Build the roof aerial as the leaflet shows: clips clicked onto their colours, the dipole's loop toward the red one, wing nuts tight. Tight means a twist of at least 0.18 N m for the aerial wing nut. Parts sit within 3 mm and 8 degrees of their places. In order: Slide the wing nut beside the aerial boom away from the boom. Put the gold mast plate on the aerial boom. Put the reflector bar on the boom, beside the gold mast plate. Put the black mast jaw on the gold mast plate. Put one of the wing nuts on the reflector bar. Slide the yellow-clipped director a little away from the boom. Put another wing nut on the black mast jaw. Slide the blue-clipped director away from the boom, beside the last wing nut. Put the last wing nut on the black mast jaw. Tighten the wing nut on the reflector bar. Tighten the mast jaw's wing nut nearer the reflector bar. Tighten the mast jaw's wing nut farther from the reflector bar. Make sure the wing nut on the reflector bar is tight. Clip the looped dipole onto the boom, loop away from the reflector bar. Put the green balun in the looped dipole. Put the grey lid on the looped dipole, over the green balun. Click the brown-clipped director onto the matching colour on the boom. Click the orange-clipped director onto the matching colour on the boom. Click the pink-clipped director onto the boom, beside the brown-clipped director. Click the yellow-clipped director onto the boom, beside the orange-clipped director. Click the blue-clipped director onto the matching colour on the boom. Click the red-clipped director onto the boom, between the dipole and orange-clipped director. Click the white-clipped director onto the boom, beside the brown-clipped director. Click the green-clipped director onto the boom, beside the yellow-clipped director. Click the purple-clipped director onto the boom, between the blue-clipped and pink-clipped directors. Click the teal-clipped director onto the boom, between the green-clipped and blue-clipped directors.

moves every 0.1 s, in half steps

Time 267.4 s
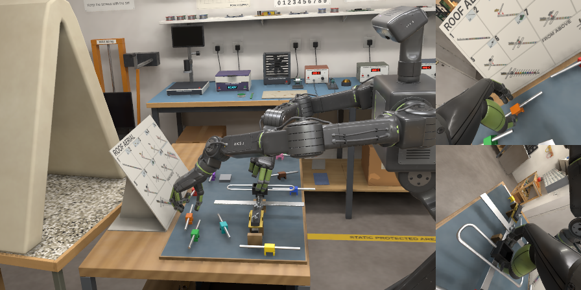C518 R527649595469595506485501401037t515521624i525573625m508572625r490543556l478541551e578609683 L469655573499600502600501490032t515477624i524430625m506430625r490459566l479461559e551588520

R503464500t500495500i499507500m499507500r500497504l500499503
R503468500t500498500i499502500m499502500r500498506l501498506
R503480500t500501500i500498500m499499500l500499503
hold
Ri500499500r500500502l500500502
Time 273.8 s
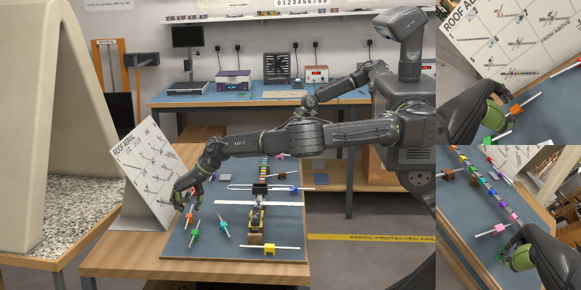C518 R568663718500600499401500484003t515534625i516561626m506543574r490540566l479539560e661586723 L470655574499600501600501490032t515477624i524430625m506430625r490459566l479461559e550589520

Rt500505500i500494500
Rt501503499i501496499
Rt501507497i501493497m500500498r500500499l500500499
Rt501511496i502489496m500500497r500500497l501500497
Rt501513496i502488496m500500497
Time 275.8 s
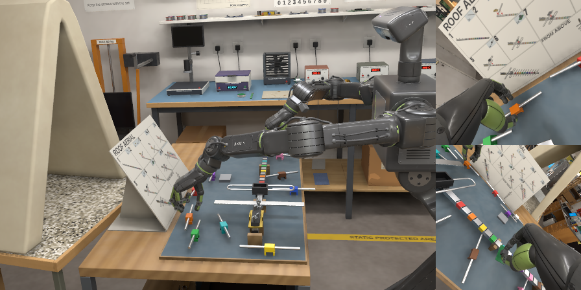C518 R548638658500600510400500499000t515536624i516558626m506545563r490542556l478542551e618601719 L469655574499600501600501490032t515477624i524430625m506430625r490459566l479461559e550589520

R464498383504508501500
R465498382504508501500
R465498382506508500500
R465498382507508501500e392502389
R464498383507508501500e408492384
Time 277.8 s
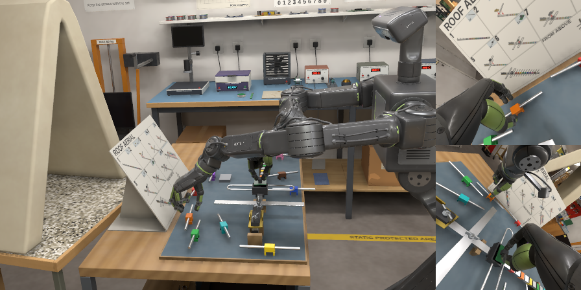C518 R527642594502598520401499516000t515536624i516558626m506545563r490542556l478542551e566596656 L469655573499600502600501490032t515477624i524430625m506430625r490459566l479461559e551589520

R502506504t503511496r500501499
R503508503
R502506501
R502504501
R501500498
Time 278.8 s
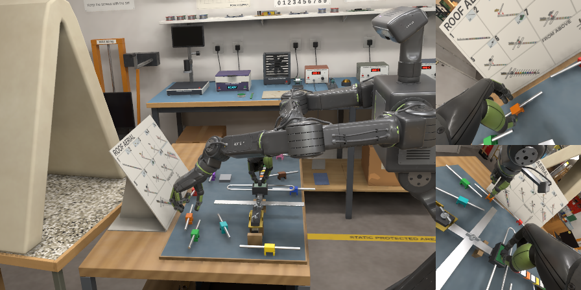C518 R527645595500599511402498519000t516536624i516558626m506545563r490543556l478542551e567599659 L469655573499600502600501490032t515477624i524430625m506430625r490459566l479461559e551589520

R503506508482500503500
R505508507485502502500
R503506505490502502500
Rt501511497
R503502503
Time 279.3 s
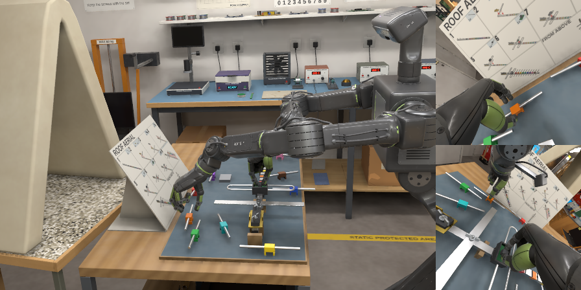C518 R527647595499600502402498520000t516536624i516558626m506545563r490543556l478542551e569603665 L469655573499600502600501490032t515477624i524430625m506430625r490459566l479461559e551589520

R502506501
R502506501
hold
hold
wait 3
R505498504e500492503
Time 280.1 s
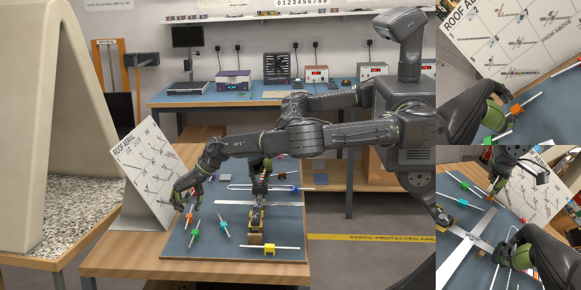C518 R527648595499600502402498520000t515536624i516558626m506545563r490543556l478542551e569603665 L469655573499600502600501490032t515477624i524430625m506430625r490459566l479461559e551589520

hold
hold
hold
hold
Rt501509497i501490496
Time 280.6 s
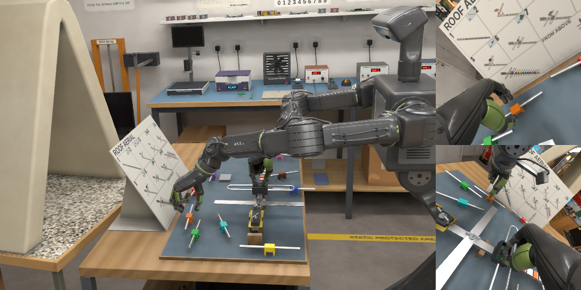C518 R527648596499600502402498520000t515536624i516558626m506545563r490543556l478542551e569602665 L469655573499600502600501490032t515477624i524430625m506430625r490459566l479461559e550588520

Rt500503499i500496499
R503496503t500499500i500501500
Rt500497500i500503500
Rt500495500i500505500
hold
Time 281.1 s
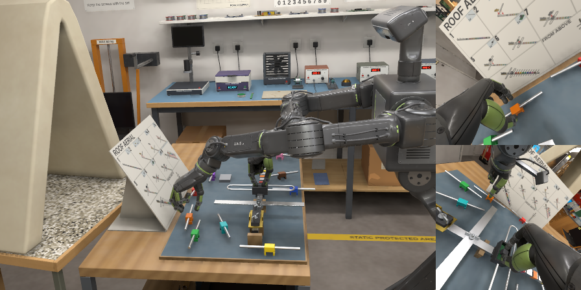C518 R527648596499600502402498520003t515535624i516561626m506545563r490543556l478542551e569602665 L469655573499600502600501490032t515477624i524430625m506430625r490459566l479461559e550588520

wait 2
R502498501t500495501i499503500
Rt500494501i499504500
Rt500494501
Rt500493501i499505501
R502496501i499506501
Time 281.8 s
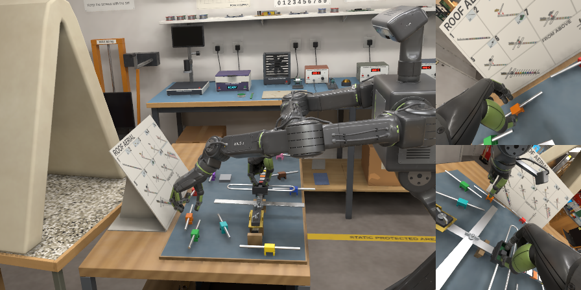C518 R527648596499600502402498520004t515533624i516561624m506545563r490543556l478542551e569602665 L469655573499600502600501490032t515477624i524430625m506430625r490459566l479461559e550588520

R502484501t500493502i499507502
R502470501t500495501i499505501m500499509r500498507l501498506
R504464501t500504499i500495499m500499511r500498510l501497508
R504466501t500503499i500496499m500499509r500498508
R502478501m500500505r500500504l500499504
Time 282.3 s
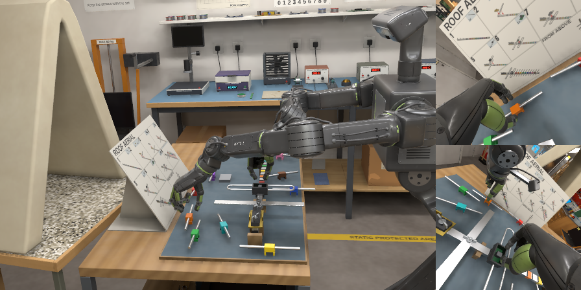C518 R527641596499600502402498520006t515532624i515562625m507543573r490540564l479539558e568599665 L469655573499600502600501490032t515477624i524430625m506430625r490459566l479461559e550588520

R502492501r500500502
hold
hold
Rt500499501i500502501
Rt499491502i500508502m499501509
Rt499477503i503525503m498508529
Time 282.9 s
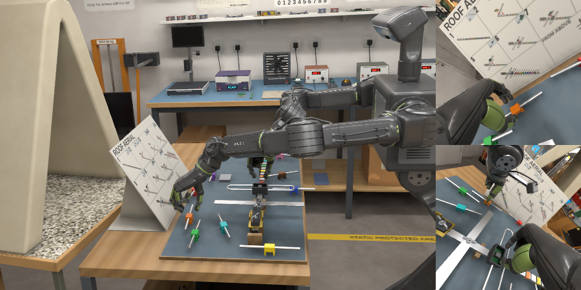C518 R527641596499600502402498520015t515526626i515568627m506543580r490540566l478539560e568599665 L469655573499600502600501490032t515477624i524430625m506430625r490459566l479461559e550588520

Rt500468500i505533500m497540546
Rt501468497i505528498m500559539
Rt501478496i506519496m502552519
Rt500488497i504510497m503527503
Rm501510500
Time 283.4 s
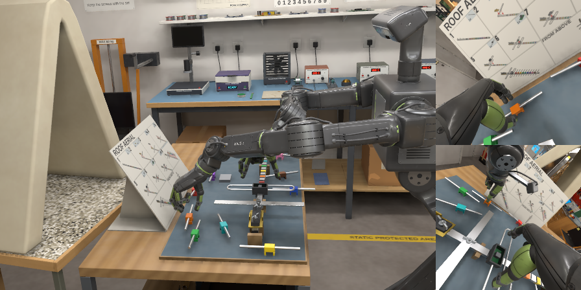C518 R527641596499600502402498520096t515489623i523602625m506604625r490540566l478539560e568599665 L469655573499600502600501490032t515477624i524430625m506430625r490459566l479461559e550588520

hold
Rt500499500
hold
hold
hold
R495502514500506500500t500508502i501494500m500491500
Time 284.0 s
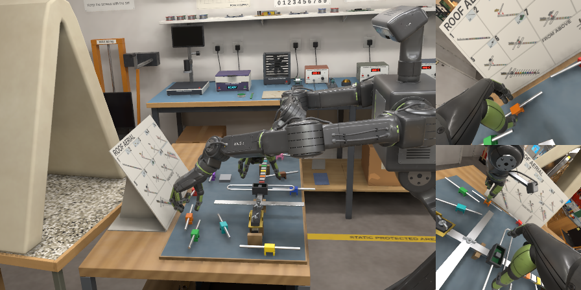C518 R527641596499600502402498520096t515488623i523602626m506607626r490540566l478539560e568599665 L469655573499600502600501490032t515477624i524430625m506430625r490459566l479461559e550588520

R489506530500516500500t500512502i501491500m500488500
R481512549500532500500t500511501m500489500
R472518566500546500500t500509500i500496500
R465522579498556499500t500503500i499500500m500499500r500500499l501501499e505510512
R462524586498562499500t500502500i500497500m500496500r500499500l501500500e502496510
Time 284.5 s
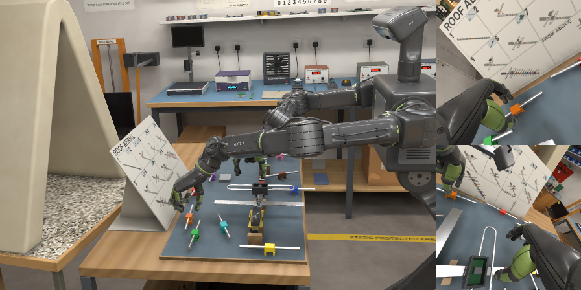C518 R519646612500600501417500556076t515502625i523592626m506594626r490540566l479539559e570601668 L469655573499600502600501490032t515477624i524430625m506430625r490459566l479461559e550588520

R460526588500564500500t500503500m500496500r500499500e500492506
R460524588500564503500m500495500r500500501e500502500
R460524588500564503500i500501500m500499500r500501500e500510494
R462524589500566500500t500507500i500497500m500497499r500501498l500501498
R462526589500564500500t500501500i499500500m500499500r500500499l500501500
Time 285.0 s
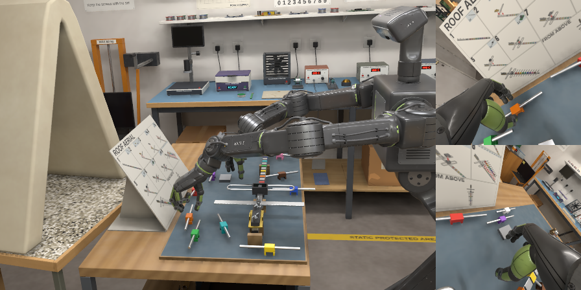C518 R507653637501600500466500594066t515507625i524589626m506589625r490541565l479539559e570602668 L469655574499600502600501490032t515477624i524430625m506430625r490459566l479461559e551588520

R462526586500562500500t500504500i500497500m500496500r500500499l500500499
R464522577500558503500t500497499i500500499m500501500r500500501l500500501
R470518567500550503500t500497500m500501500
R479512551502534501500i500501500
R489506533502520501500
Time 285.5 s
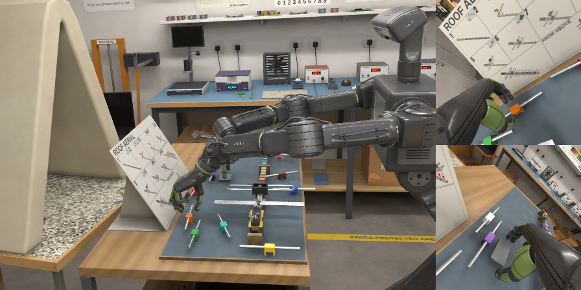C518 R499659654501600499508501600069t515505625i524588625m506589625r490540566l479539559e568604659 L469655574499600502600501490032t515477624i524430625m506430625r490459566l479461559e551588520

R495502517
hold
hold
hold
hold
R507508498
